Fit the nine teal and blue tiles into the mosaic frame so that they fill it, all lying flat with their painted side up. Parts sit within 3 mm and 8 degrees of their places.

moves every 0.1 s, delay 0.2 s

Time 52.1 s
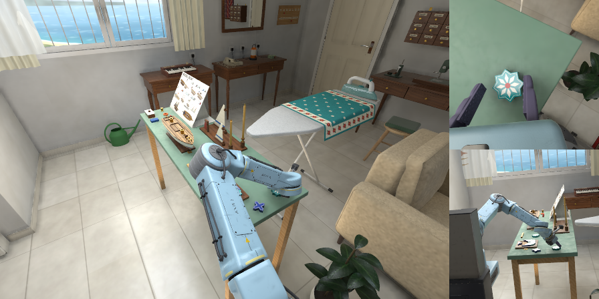C535 R570675420519577561596500470066e492597368

hold
hold
R500499500500500500489
hold
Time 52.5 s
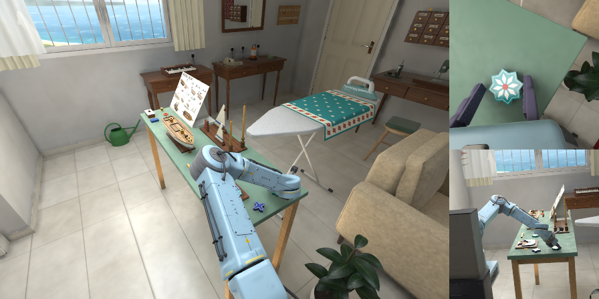C535 R570678420519577562596500470066e492600369

hold
hold
R500499500
R500493500500500500496
R498484500
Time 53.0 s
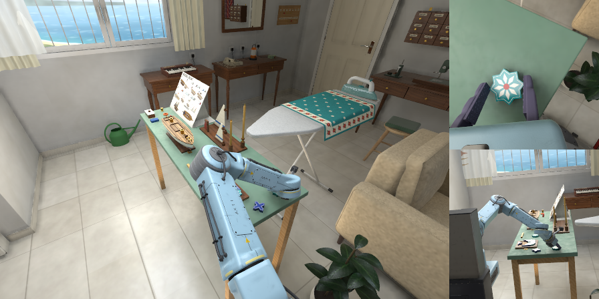C535 R570678420519577561596500470058e492600369

R490476500500499500500
R479473500
R465479500500499500500e471483480
R454486500500498500500e464489477
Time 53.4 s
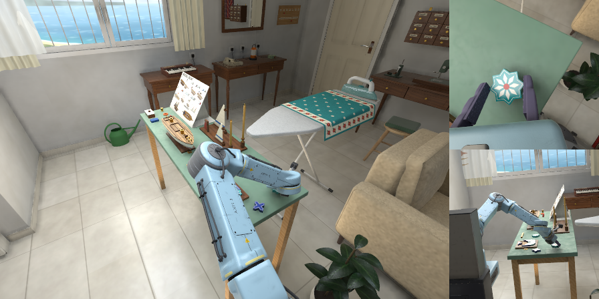C535 R568671420519576562596500471058e491594367

R450492500500498500500e462492475
R450495500500498500500
R448498500
R449498500500499500500
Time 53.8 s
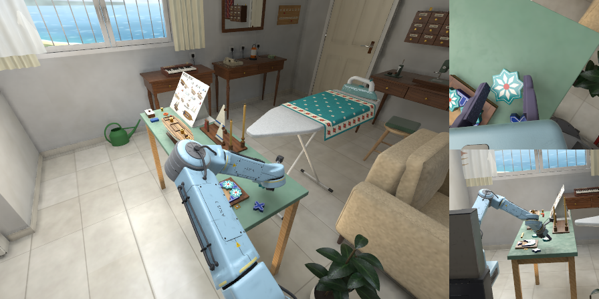C535 R550664420517576562596500473058e477588357

R449499500500498500500
R449500500500498500500e472499473
R449502500500498500500e474501474
R450503500500498500500e477500475
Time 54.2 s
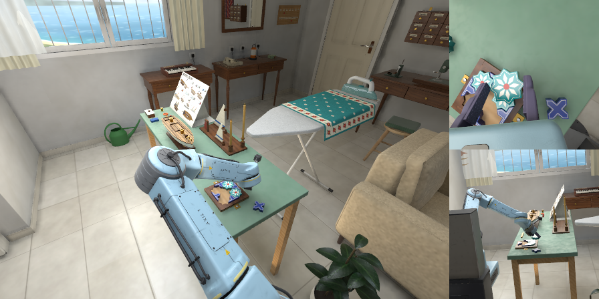C535 R527663419515577562597500476058e463585345

R455506500
R463511500500499500500
R479514500
R494515500
